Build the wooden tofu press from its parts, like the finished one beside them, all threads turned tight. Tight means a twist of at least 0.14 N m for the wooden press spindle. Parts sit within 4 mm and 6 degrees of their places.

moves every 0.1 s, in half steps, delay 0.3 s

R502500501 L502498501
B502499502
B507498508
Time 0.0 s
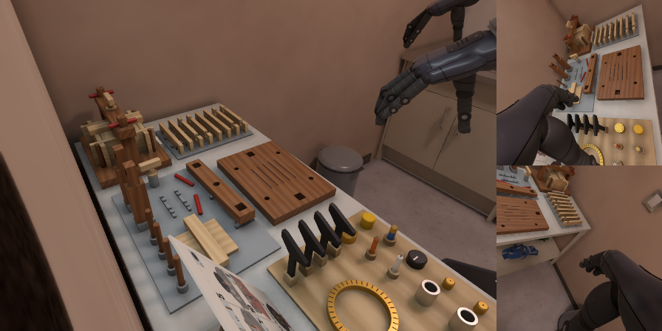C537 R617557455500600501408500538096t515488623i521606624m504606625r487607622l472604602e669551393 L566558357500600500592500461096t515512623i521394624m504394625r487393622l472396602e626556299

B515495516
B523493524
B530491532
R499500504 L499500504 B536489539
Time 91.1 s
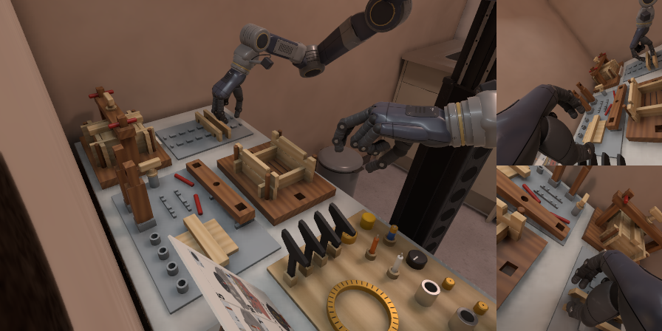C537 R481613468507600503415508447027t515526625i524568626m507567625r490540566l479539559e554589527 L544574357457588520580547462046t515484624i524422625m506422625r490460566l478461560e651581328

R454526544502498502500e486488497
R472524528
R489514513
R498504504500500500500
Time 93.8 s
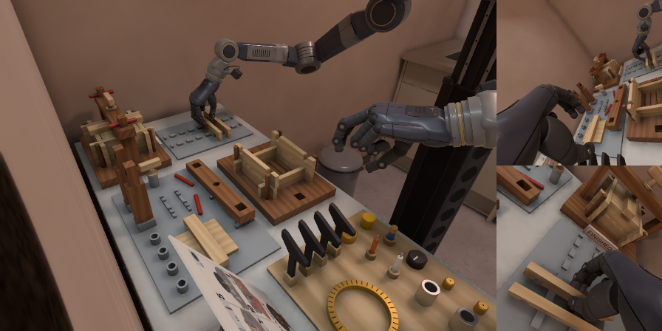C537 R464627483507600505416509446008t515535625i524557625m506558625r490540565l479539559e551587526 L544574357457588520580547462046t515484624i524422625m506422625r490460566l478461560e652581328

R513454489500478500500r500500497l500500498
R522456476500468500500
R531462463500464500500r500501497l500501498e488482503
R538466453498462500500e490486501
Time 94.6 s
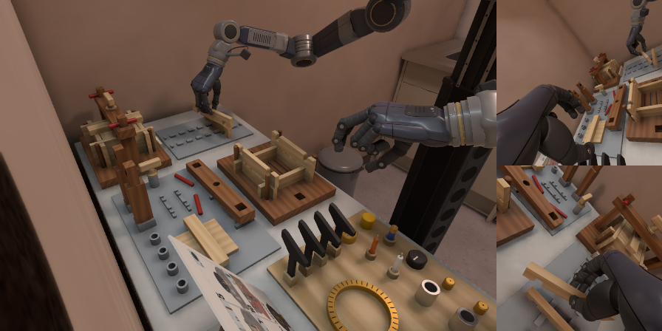C537 R471611474504600506439508421007t514536624i523557625m506558625r490541558l478541553e547581528 L544574357457588520580547462046t515484624i524422625m506422625r490460566l478461560e652581328

R547480446500462500500
R547480446498462500500
R545480446498462500500r499501499
R545482448498462500500
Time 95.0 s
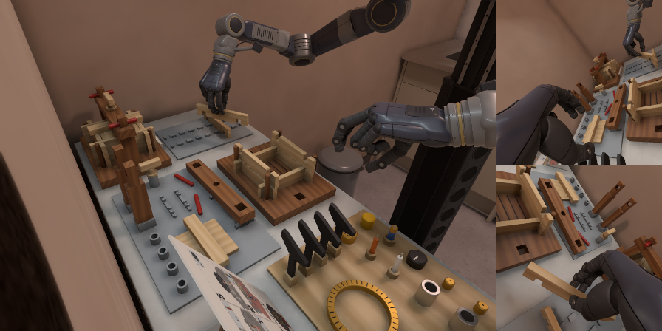C537 R481606462502600507465508407007t514536624i523557625m506558625r490542557l478542551e545580525 L544574357457588520580547462046t515484624i524422625m506422625r490460566l478461560e652581328

R547484446498462500500
R547484446500462500500e476486474
R547486446500462500500e476484474
R547488446498462498500
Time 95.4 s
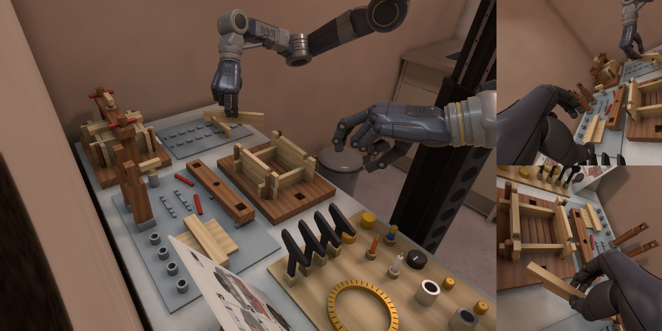C537 R489602452500600506489506401007t514536624i523557625m506558625r490542556l478542551e542579522 L544574357457588520580547462046t515484624i524422625m506422625r490460566l478461560e652581328

R545490446498464498500
R542496451498464500500
R538500457498462500500
R529506468498462500500
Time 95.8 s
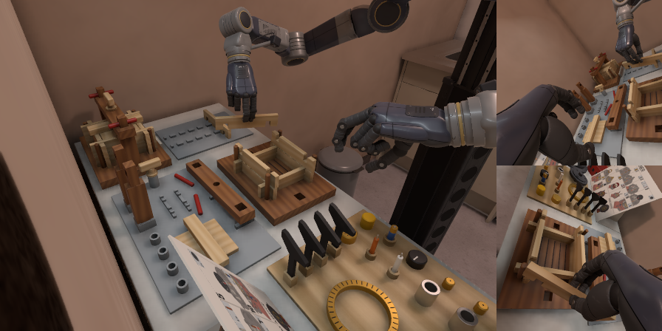C537 R500599438498600506522506403007t514536624i523557625m506558625r489543556l478542551e536576514 L544574357457588520580547462046t515484624i524422625m506422625r490460566l478461560e652581328

R518508481498464500500
R509506493500478500500
hold
Rt501519493
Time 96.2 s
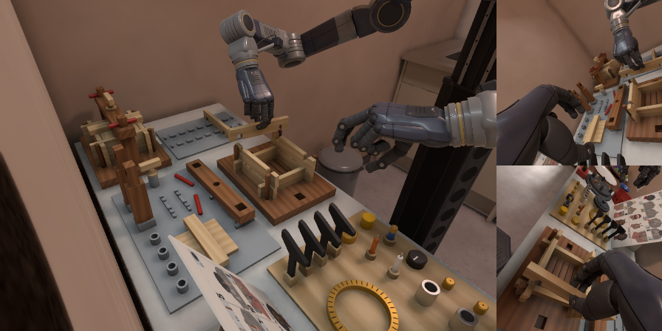C537 R507600430497600504546505411007t514536624i523557625m506558625r489543556l478542551e533575508 L544574357457588520580547462046t515484624i524422625m506422625r490460566l478461560e652581328

hold
hold
hold
hold
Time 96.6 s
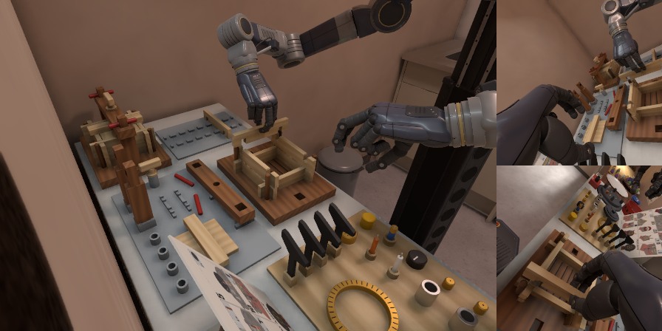C537 R508601428497600504554505416007t514536624i523557625m506558625r489543556l478542551e532575505 L544574357457588520580547462046t515484624i524422625m506422625r490460566l478461560e652581328

R502500502
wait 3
R502500504496504496500
R501502506495508494500
R501506506496506496500
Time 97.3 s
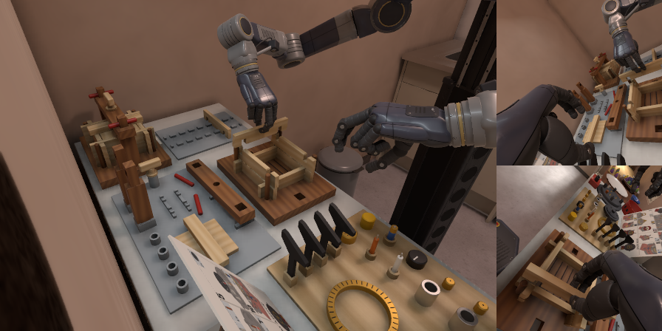C537 R508601429497600504554505416007t514536624i523557625m506558625r489543556l478542551e532575506 L544574357457588520580547462046t515484624i524422625m506422625r490460566l478461560e652581328

R502510504
R502514502e502502504
R502520500e504504504
R502524502
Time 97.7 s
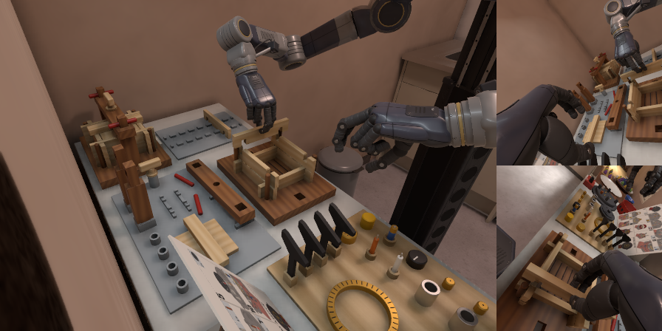C537 R508602429500600501551501414007t514536624i523557625m506558625r489543556l478542551e534577507 L544574357457588520580547462046t515484624i524422625m506422625r490460566l478461560e652581328

R502528502
R500530502
R500528502
R502522500
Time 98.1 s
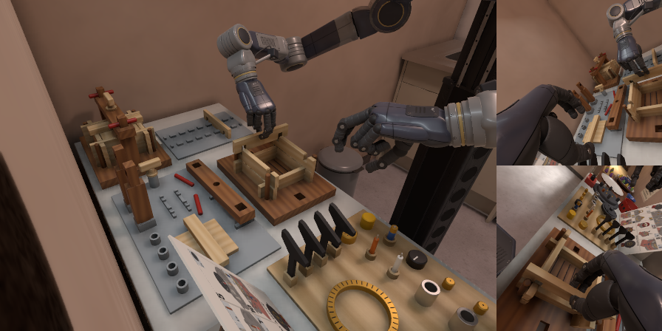C537 R508607429500600502551501414007t514536624i523557625m506558625r489543556l478542551e535578507 L544574357457588520580547462046t515484624i524422625m506422625r490460566l478461560e652581328

R502516500
hold
hold
Rt502514496i499492497m500492497 L482514502501486492500
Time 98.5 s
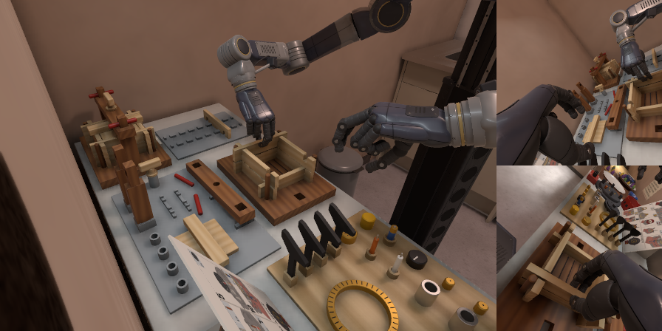C537 R508613429500600502551501414007t514536624i523557625m506558625r489543556l478542551e537581507 L544574357457588520580547462046t515484624i524422625m506422625r490460566l478461560e652581328

Rt501505499i500497499m500497499 L459528505501472486500
R500498502t500499500i500501500m500501500 L435542506501466486500
R502496502t500499500i500503500m500502500 L419552505501466488500
R502482502498504500500t500498500i499504500m500503500 L411558504499466488500e413498490
